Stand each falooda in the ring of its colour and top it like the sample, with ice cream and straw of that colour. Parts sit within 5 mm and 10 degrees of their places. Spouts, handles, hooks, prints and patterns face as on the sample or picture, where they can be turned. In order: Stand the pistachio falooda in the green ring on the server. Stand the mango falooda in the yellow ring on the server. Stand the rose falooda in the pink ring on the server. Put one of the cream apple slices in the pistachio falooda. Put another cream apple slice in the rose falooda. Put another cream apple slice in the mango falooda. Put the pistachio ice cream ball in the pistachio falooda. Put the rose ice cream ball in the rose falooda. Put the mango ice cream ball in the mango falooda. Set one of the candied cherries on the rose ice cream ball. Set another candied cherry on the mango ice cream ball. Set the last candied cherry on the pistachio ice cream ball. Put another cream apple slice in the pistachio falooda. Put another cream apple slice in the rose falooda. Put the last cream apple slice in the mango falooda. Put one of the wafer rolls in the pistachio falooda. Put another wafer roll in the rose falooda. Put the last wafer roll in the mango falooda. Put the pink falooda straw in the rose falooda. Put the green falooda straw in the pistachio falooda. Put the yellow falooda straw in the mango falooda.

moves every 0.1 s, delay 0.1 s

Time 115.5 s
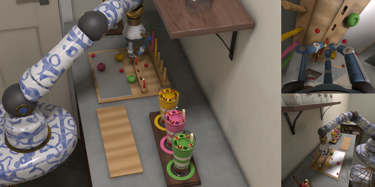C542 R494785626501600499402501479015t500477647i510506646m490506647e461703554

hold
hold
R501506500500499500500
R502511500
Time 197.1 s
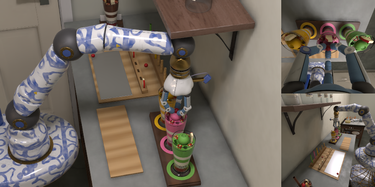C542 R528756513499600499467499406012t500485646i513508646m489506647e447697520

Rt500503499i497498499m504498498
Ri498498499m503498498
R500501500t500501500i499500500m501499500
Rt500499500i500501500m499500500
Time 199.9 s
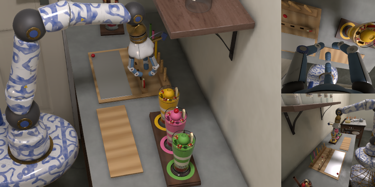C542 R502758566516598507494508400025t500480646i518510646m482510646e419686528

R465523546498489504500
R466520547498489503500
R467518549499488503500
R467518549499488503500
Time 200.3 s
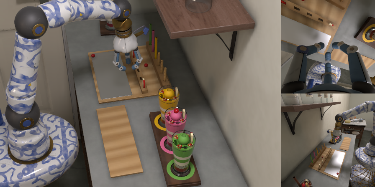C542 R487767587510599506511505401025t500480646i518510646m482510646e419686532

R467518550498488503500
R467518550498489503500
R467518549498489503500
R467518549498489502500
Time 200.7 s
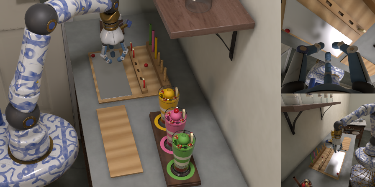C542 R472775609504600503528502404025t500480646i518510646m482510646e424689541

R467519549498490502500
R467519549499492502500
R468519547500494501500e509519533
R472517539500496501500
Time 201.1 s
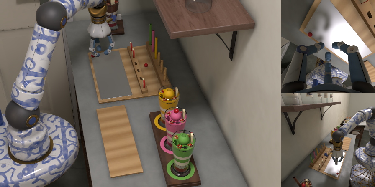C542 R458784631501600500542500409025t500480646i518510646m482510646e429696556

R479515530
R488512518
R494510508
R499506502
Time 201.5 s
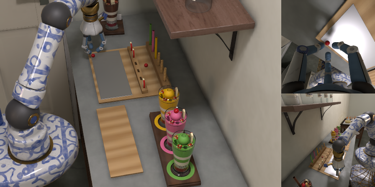C542 R450790642501600500544500410025t500480646i518510646m482510646e431703566

R500503500
hold
hold
hold
R500506500t500501500i498499500m502499500
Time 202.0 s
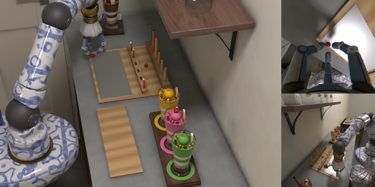C542 R449792643501600500544500410025t500480646i518510646m482510646e431703567

R500512500500499499500t500502500i496498499m503498499
R500514500t500501500i499499500m501500500
R500511500500500500500t500501499i498498499m502499499
R500506499t500504499i495497498m505497498
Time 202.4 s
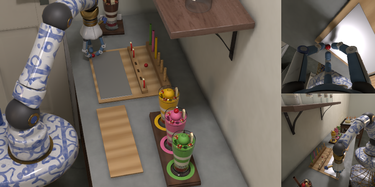C542 R450796643502600500544500410021t500481646i515509646m484509646e431704568

Rt500501500i499499500m501500500
Rt500503500i496498499m503498499
Rt500498501i503502502m498501502
R500500500t500501501i500500501m500500501
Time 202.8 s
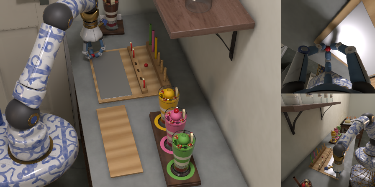C542 R450798642501600500544500410016t500483646i513507645m486508645e432705568

Rt500503501i498499501m502499501
R500501500i496498500
Rt500505500i496498500m504498500
Rt500502499i498499499m502499499
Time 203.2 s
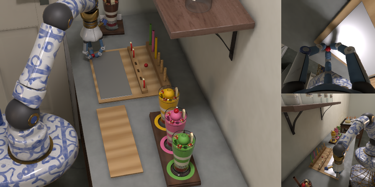C542 R450797643501600500544500410015t500485647i513507647m486508646e432705568

Rt500505498i495497497m505497497
Rt500504497
R501501500
R501495499
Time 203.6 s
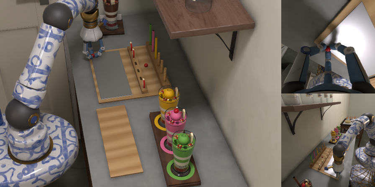C542 R450798643501600500544500410012t500486646i512507646m487507646e432705568

R502488498
R506485491501500499500
R513485483501501498500
R522481472501503498500
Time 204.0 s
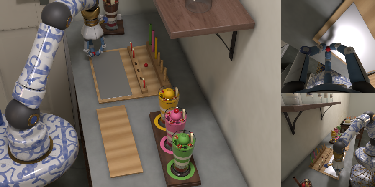C542 R452793640502600501544500410012t500486646i512507646m487507646e431703566

R530478464501505498500
R534476458502508498500
R535476456503510498500
R535476455503512497500
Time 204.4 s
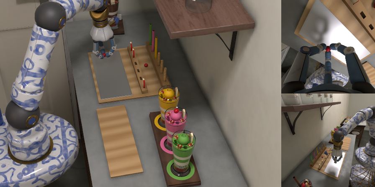C542 R465783624506600504535502406012t500486646i512507646m487507646e429695553

R535478455502513497500
R536478455502513498500
R537478455503513498500
R537477457502513497500
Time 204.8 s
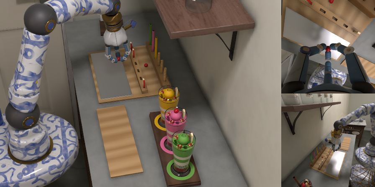C542 R481773604510599508517506402012t500486646i512507646m487507646e424689540

R537476459502513497500
R539474461502513497500
R539472462502513496500
R537474460501513496500
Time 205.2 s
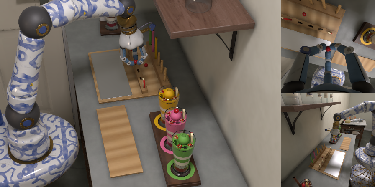C542 R498762585516598509497510401012t500486646i512507646m487507646e422687534

R535477456501513496500
R533483452501513496500
R529488449501512496500
R526491447500510496500
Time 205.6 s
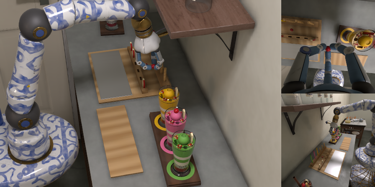C542 R513753565523597507478513403012t500486646i512507646m487507646e423687530

R523494447500507497500
R518498455500504498500
R513500465500502499500
R508503479499501501500
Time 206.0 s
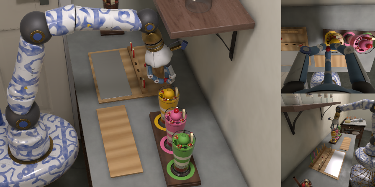C542 R522751544527596506470514406012t500486646i512507646m487507646e424687526

R504505491499501502500
R502505498499501504500
R501505500498500506500
R501504501498500505500
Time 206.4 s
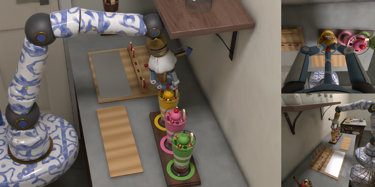C542 R523752540524597505469512406012t500486646i512507646m487507646e428688526

hold
R500500500500500501500
hold
hold
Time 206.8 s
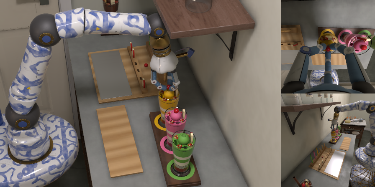C542 R523754540519598503468509406012t500486646i512507646m487507646e431689527

hold
R500501500t500503499i496496497m505498497
R501503500
R501503500500499501500
R501501500500499503500
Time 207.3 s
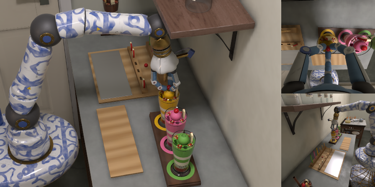C542 R524754540519598503468509406012t500486646i512506646m488507646e431689527

R501500500500500503500
R501501500499500503500
R500500500499500502500
R500500501500500502500
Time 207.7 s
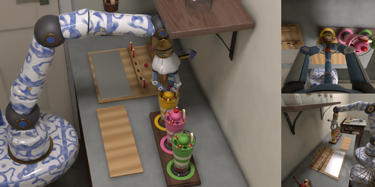C542 R524755540515599503468508405012t500485647i512506646m488507645e434690527

R500501500500500503500
R501501500499500503500
R501500500499500503500t500504498i495498498m504498499
R501500500499500502500
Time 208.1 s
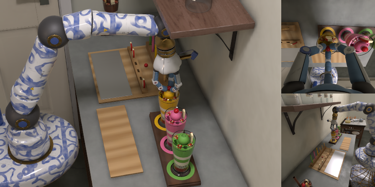C542 R524755540511599502468505405012t500485647i512506646m488507645e436691527

R501501500499500502500
R500500500500500503500e506503497
R500500500500500503500
R501501500499500503500
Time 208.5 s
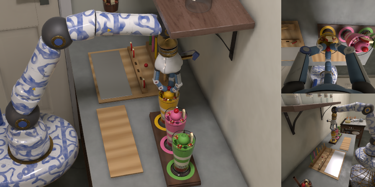C542 R524755540507600501468503405012t500486646i512507646m487507646e439693527

R501501501499500502500m505497498
R500500500500500502500
R500501500500500503500
R501501501499500503500
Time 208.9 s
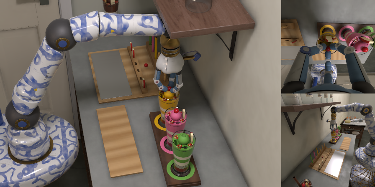C542 R524756540504600500468501405012t500486646i512507646m487507646e441694527

R501501500499500502500
hold
R500500500
hold
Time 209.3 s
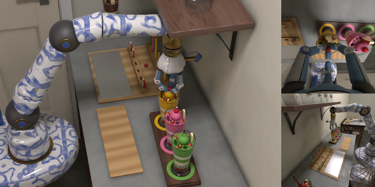C542 R524756540500600499468499405012t500486646i512507646m488507646e444695528

hold
hold
Rt500502500i498499499m502498499
R500501500t500501500i499500500m501500500
Rt500499500i501501500m499501500
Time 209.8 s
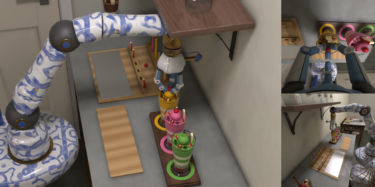C542 R524756540500600499468499405012t500486646i512507646m487507646e444695528

Rt500498500i502501500m498501500
Rt500497500i502501500m498501500
Rt500497500i503501500m497501500
Rt500497500i503502500m496502500
Ri503502500m497502500
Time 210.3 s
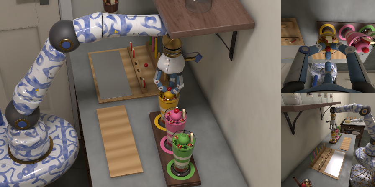C542 R524756540500600499468499405018t500483647i514508646m485509646e444695528

Rt500498500
R499498500501500496500i502501500
R499495499502500491500
R498493499503500487500t500499500
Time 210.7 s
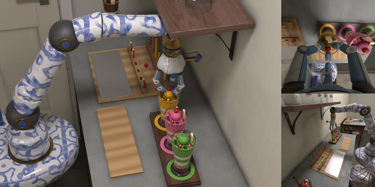C542 R524756540503600500468500405024t500480647i517510646m482510646e442694528

R498493500503500486500
R498492501503500488500
R498493502502500491500
R497496511501499494500
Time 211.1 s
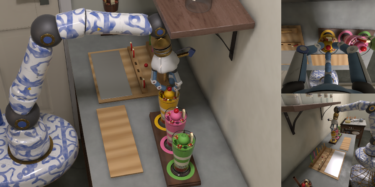C542 R524753540521598504469511406025t500479647i518510646m482510647e430689526

R494499523501496497500
R489502536500489499500
R486505545499481500500
R486506547498475501500
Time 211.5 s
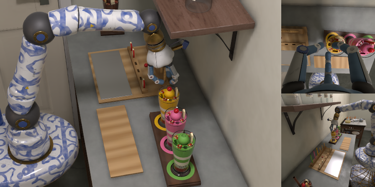C542 R522753550527596507477513404025t500479647i518510646m482510647e426687527

R487507543497471502500
R486508540497469502500
R485509538496469502500
R485511537496469502500
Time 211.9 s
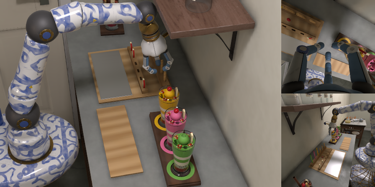C542 R516755568521597512513509401025t500479647i518510646m482510647e428688530

R484514535496469502500
R484515535495469502500
R484515535495469502500
R486516536495469501500
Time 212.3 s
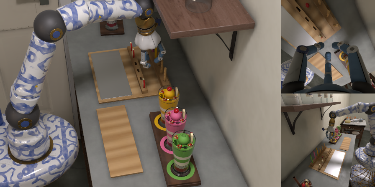C542 R508762586511599512561503421025t500479647i518510646m482510647e433691535

R488516536496469501500
R490517537496469501500
R492518537496470500500
R495520538496470499500
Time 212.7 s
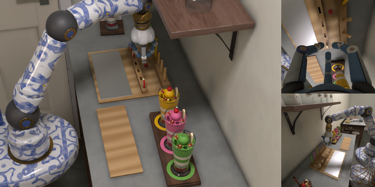C542 R503769602504600508591499458025t500479647i518510646m482510647e440696542

R499522538496470498500
R505529537497473498500
R509535536498478499500
R510534526499487500500e518529520
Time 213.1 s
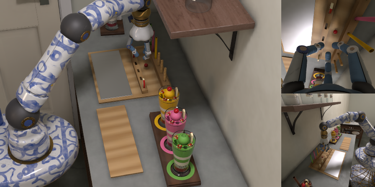C542 R502780618504600503600496502025t500479647i518510646m482510647e449706554

R507528513500495500500e513519509
R504517503
R502507501
hold
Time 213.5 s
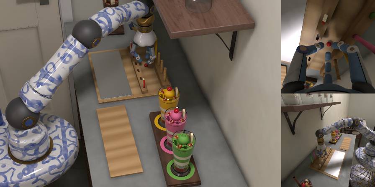C542 R505792626503600502599497514025t500479647i518510646m482510647e455716560

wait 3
Rt500501500
Rt500504498i496498498m504497498
Rt500501500i499500500m501499500
Rt500501500i499500500m501499500
Rt500503499i497498499m504498499
Rt500500501i501500501m500500501
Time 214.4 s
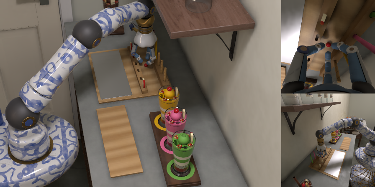C542 R506792626503600502599496514022t500481646i516510646m484509646e455716560

Rt500501500i499499500m501499500
Rt500503499i496498498m504498498
R500502500t500500501i500500501m499500500
R501509500t500499501
R502513500t500498501
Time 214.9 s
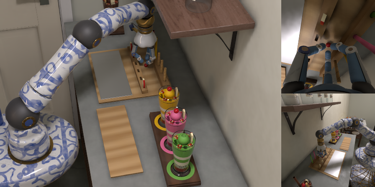C542 R506793626503600502599496514016t500483646i514508646m487508645e455716560

R502513500
R501509500
R500504500
R500501499
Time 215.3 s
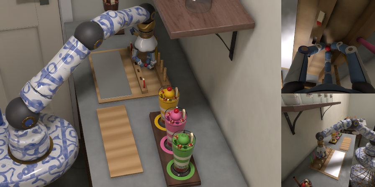C542 R506798626503600502599497514019t500483646i516509647m484508646e456718561

hold
hold
R500501500t500503500i496498499m503499500
Rt500504500i495498499m504498500
R500501500t500504500i495498500
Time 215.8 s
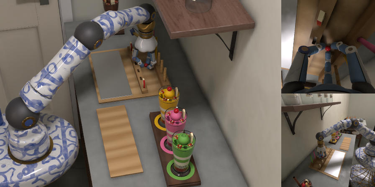C542 R506798626503600502599497514018t500484646i515508647m485508646e456718561

Rt500505500i496498500m504498500
Rt500502499i498499499m502499499
Rt500505498i495497497m506497497
R501501500i495497496
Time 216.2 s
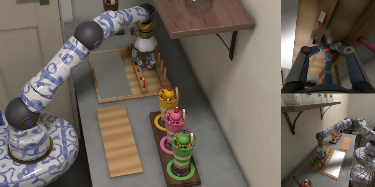C542 R506798626503600502599497514013t500485647i512507647m487507647e456718561

R501496500501500499500
R500489499t500504498
R498485491501499498500
R496484481500499496500
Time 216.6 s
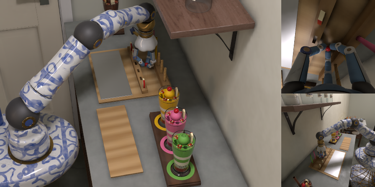C542 R506796626504600503599496514012t500486647i512507646m487507646e456716560

R495479468500500496500
R494473457
R495470450
R497469447500500500500
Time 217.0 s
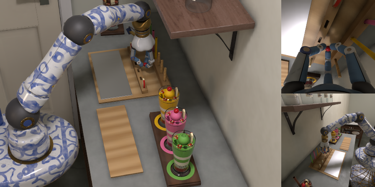C542 R504787613509600503599491514012t500486647i512507646m487507646e449704549

R498469446500500499500
R500469445
R504470446499500499500
R507471446500500499500
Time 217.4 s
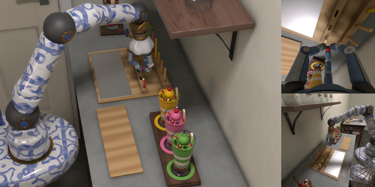C542 R503773589510599504598489514012t500486647i512507646m487507646e437692535

R510472445500500498500
R512473444500500498500
R512475445500500498500
R513477444500500497500
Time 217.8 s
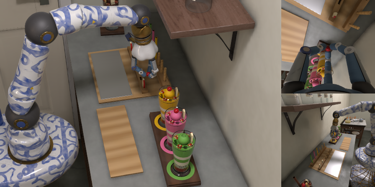C542 R507761565513599505598486514012t500486647i512507646m487507646e426687526

R513481443500500496500
R513484442500501497500
R512486441500501497500
R512489440500500497500
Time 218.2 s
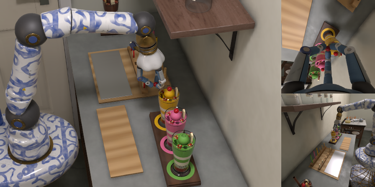C542 R513752540518598506597481514012t500486647i512507646m487507646e421686522

R513491440500500496500
R516492441500500496500
R520493443500500496500i496498498
R524493445
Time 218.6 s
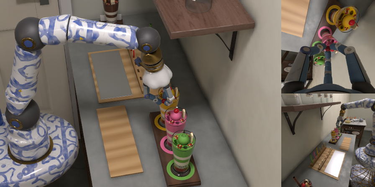C542 R518748517523597507596477514012t500486647i512507646m487507646e423686517

R527496451499500501500
R526501459498500505500e540520476
R521509472497501511500
R513514483496501515500
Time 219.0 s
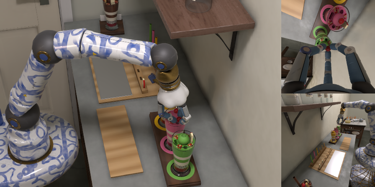C542 R529746492521598506597478515012t500486646i512507646m487507646e437693508

R508516494496500513500
R503515499498500508500
R500509500
R500504501
